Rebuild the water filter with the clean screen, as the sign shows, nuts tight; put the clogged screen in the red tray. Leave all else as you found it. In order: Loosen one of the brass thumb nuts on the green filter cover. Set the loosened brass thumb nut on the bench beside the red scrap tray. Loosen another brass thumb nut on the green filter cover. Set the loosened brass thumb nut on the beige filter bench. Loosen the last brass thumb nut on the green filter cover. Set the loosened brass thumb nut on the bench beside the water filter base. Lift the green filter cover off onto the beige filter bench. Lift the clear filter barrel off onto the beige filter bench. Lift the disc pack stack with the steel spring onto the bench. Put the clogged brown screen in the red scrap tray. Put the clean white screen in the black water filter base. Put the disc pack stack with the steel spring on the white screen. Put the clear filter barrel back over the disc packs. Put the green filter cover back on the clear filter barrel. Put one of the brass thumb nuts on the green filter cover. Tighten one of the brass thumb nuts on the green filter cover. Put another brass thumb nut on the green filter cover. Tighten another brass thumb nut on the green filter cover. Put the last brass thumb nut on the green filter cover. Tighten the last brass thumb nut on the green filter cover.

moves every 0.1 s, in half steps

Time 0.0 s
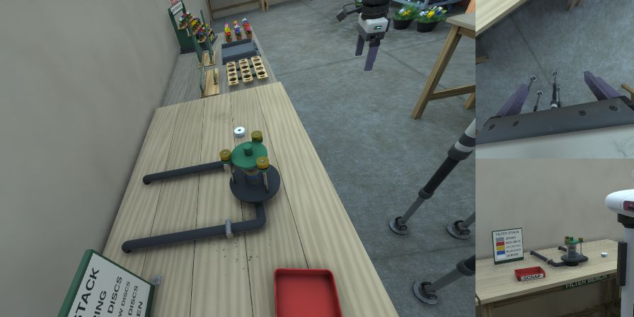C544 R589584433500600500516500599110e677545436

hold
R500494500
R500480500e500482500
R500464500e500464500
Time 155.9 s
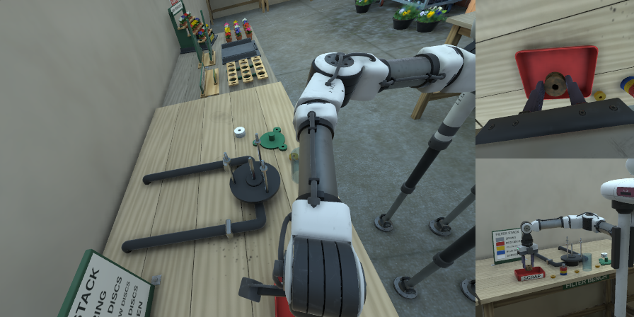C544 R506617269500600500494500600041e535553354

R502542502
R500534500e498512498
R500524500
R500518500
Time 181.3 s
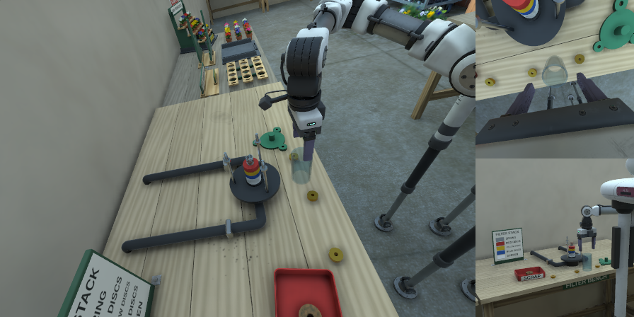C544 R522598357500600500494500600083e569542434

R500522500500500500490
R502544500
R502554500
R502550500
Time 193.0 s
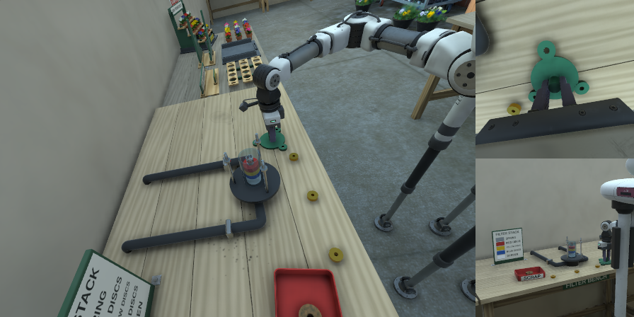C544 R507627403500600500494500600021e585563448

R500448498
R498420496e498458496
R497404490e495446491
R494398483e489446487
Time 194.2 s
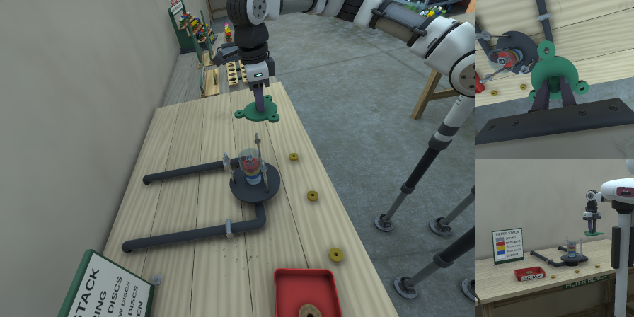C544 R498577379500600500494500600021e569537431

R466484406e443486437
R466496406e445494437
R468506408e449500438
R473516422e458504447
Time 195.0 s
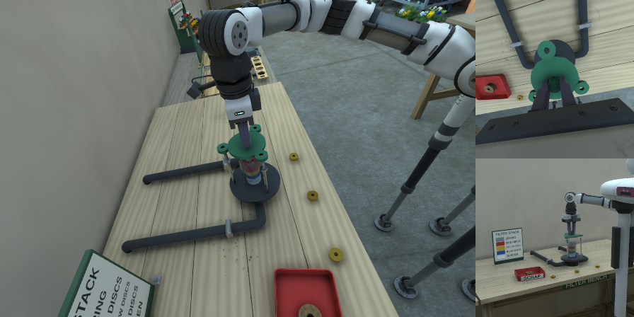C544 R487580350500600500494500600021e551537411

R500502500
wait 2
R500500500
R500504500
R502508500
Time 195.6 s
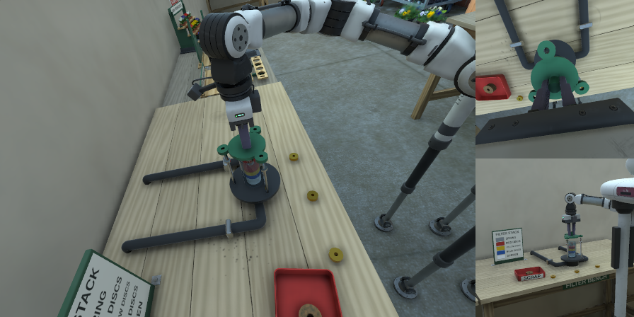C544 R487581350500600500494500600021e551538411

R502510500
R500510500
R500512500
R500512500
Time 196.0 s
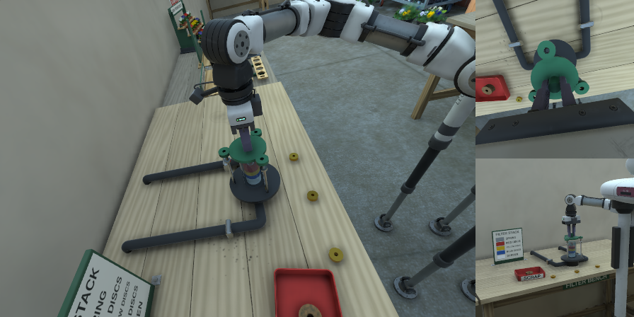C544 R488583350500600500494500600021e551539412

R500512500
R500510500
R500510500
R500510500
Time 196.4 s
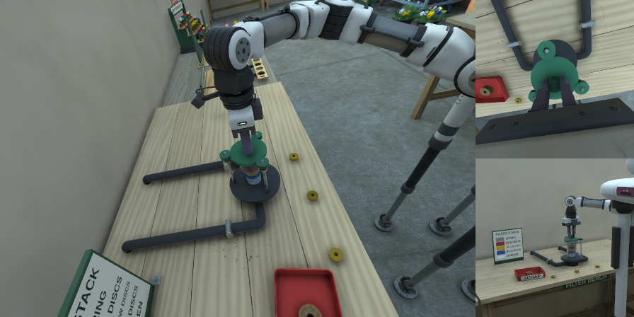C544 R487586350500600500494500600021e551540412

R500510500
R500510500
R500512500e502500502
R500510500
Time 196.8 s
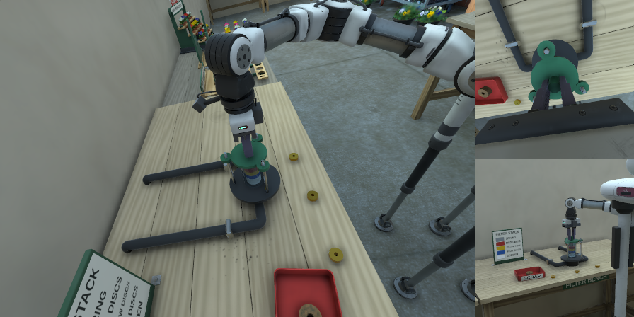C544 R487589350500600500494500600021e551541413

R500504500
hold
hold
R500502500500500500519
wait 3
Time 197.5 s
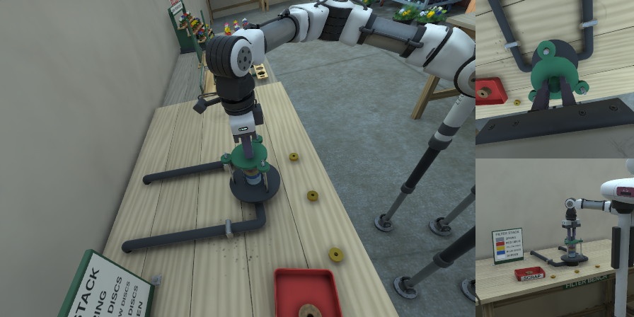C544 R487589350500600500494500600026e551541413

hold
hold
hold
hold
R500480500
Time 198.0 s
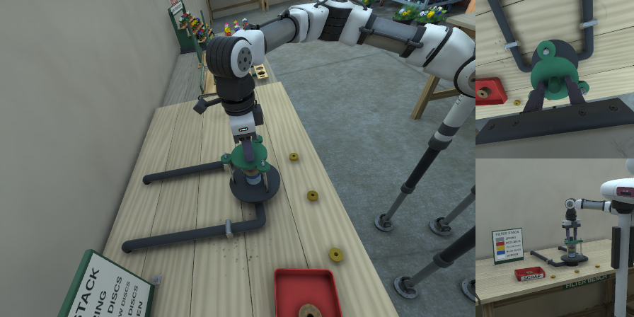C544 R488589350500600500494500600040e551541413

R500458502
R508448505
R519452514500500500504e517474510
R539472533e534478536
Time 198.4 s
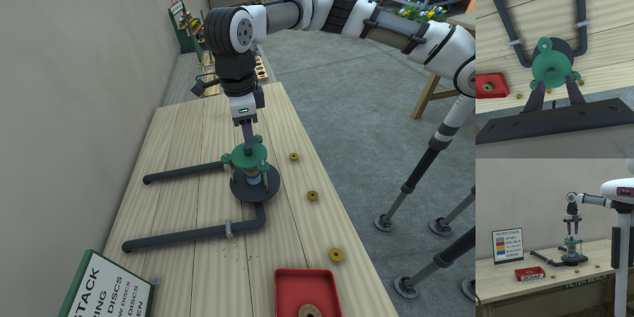C544 R490579352500600500494500600041e553537413

R559492549500500500507
R570518558
R574536561500500500503
R570552558e563522569
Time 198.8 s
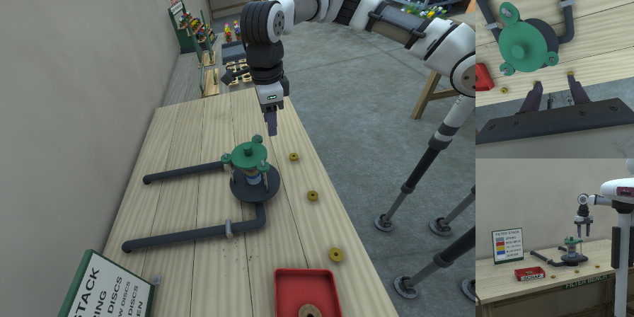C544 R505583364499600500494500600050e565538428

R565562552500500498503e560526561
R557574547e552532552
R548582540
R539586533
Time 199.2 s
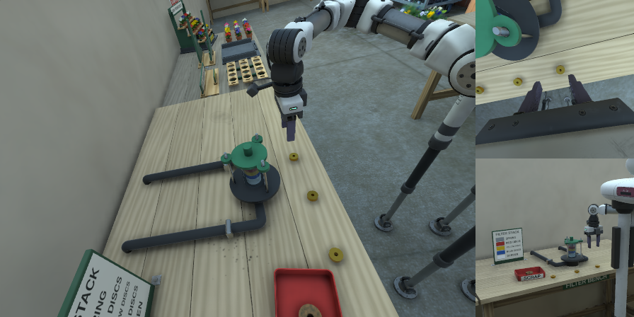C544 R517600374500600500494500600053e576545440

R529588525
R520580516e516538518
R511568507e509528511
R506548503e502520504
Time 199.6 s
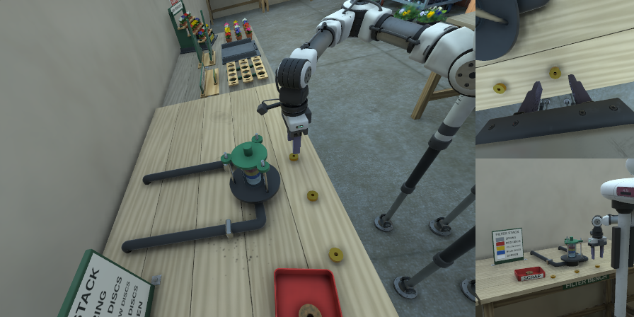C544 R521616376500600500494500600053e580553444

R502532502e500514502
R500516502
hold
hold
hold
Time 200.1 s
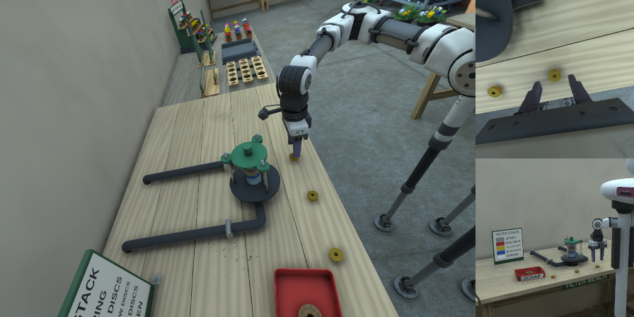C544 R521619377500600500494500600053e580555444

R500514500500500500492
R500532500500500500490
R500540500
R500536500
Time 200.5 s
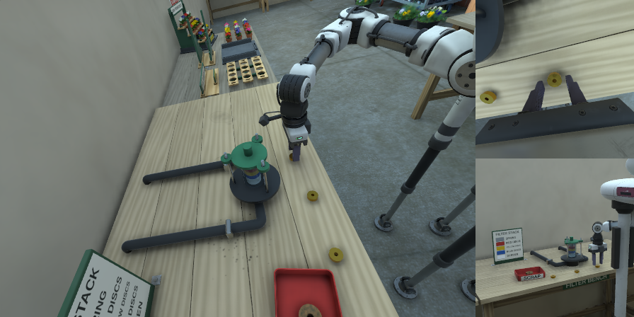C544 R521626377500600500494500600043e580558445

R500528500
R500520500
R500510500
hold
